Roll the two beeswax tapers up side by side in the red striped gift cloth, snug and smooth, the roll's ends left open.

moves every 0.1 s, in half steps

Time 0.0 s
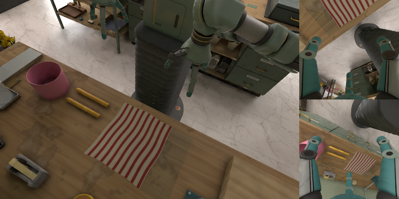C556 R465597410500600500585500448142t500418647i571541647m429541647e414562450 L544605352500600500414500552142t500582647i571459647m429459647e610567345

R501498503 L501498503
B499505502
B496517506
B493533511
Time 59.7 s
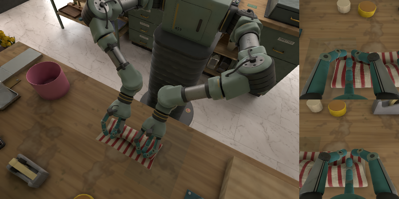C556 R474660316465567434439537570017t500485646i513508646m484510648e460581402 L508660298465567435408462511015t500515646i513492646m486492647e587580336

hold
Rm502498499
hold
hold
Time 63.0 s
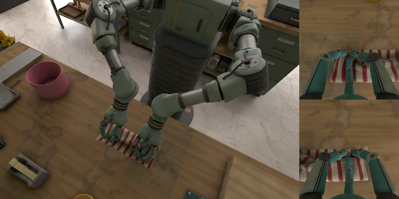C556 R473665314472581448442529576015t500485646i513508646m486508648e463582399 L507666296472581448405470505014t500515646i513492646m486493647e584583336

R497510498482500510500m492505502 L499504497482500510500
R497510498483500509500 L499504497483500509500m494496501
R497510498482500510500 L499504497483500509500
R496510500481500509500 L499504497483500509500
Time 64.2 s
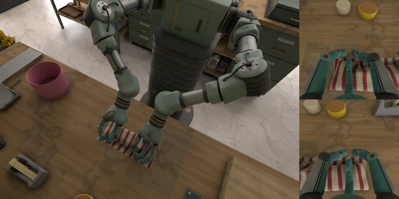C556 R471662311466568435439537570021t500485646i513508646m478513649e462582400 L505661293465567435408462511019t500515646i513492646m481489649e585583336

Rm507495498 Lm506503498
Rm508495498 L503494506m506504498
hold
hold
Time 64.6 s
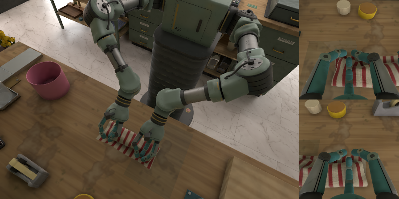C556 R472661312465567434439537570015t500485646i513508646m486508647e462581400 L506661294465567435408462511014t500515646i513492646m487492647e586582336

R501498503
hold
R503496506504500498500 L503498506505500496500
R505500512513500494500 L506500510514500492500
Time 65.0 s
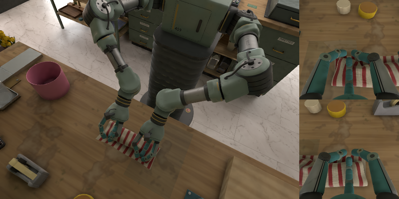C556 R472661313466568435439537571015t500485646i513508646m487508647e462581401 L506661295465568436408463510014t500515646i513492646m487493647e586582336

R509504517524500486500 L509502517524500486500
R512506523533500482500 L511506520533500482500
R514508524537500480500 L512508523537500480500
R514510524537500480500 L512510523537500480500
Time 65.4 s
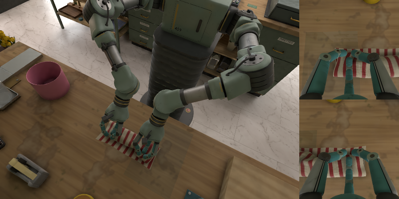C556 R474663317473582450443528577015t500485646i513508646m487508647e462578401 L508663298473583450404472504014t500515646i513492646m487493647e585579336

R511516520531500483500 L508514521530500485500
R510522515 L505520515519500491500
R506522510507500495500 L504522509
hold
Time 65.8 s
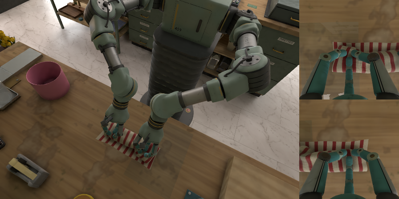C556 R475667319479589459444523580012t500485646i513508646m490506645e463580400 L509666300478589460403477501012t500515646i513492646m489494646e584580337

hold
Rm495502502
Rm494503503 Lm496498502
hold
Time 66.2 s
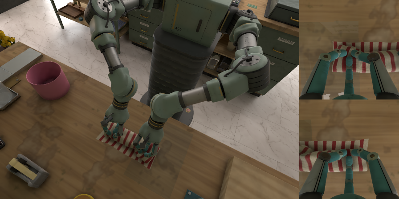C556 R475667319479589459444523580011t500485646i513508646m491506644e463580400 L509666300478589460403477501012t500515646i513492646m490494645e583581337

Rm493504504 Lm495497502
R498504499m492504504 L500504500
R495506493m491504504 L497506494m494496503
R493508484m491505504 L492508486m494496503
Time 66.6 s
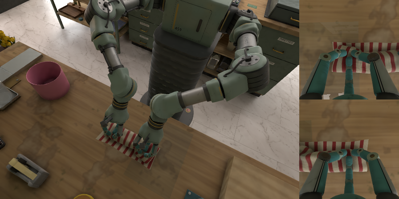C556 R475667318479589459444523580012t500485646i513508646m490506645e463580400 L509666300478589460403477501012t500515646i513492646m490494645e583581337

R489510480m490505505 L490508478m493496503
R486510476m490505505 L487508474m492496504
R485512475499500502500m489505505 L487508474497500501500
R487510479495500504500m488506505 L490506478494500503500m491496504
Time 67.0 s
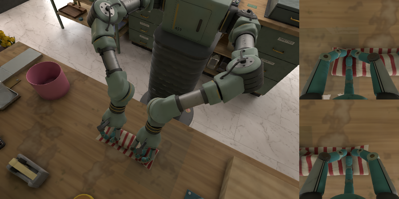C556 R473667314479589459444523580012t500485646i513508646m490505645e465583398 L506667295478589460403477501013t500515646i513492646m489493646e581584337

R489508487489500507500m487507506 L493506484487500506500m492496503
R492506493485500510500 L497506489483500509500m492496503
R497506498483502509500m487508505e493520500 L499504495483500509500
R498504499483500509500m487509505 L499502497483500509500m492495503
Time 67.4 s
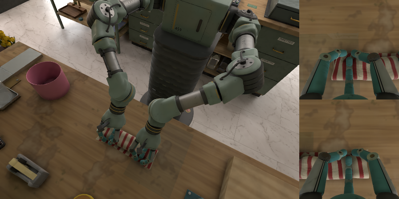C556 R471666311475584452443527578013t500485646i513508646m488506647e465583398 L505666293474584453404472504014t500515646i513492646m487493647e581584337

R498506499483502509500 L499504497483498509500e497504501
R497506498482500510500m488508504 L499504497481500509500
R497508498482500510500 L499506497481500509500
R495510497482500510500m490507503 L499506495483500509500
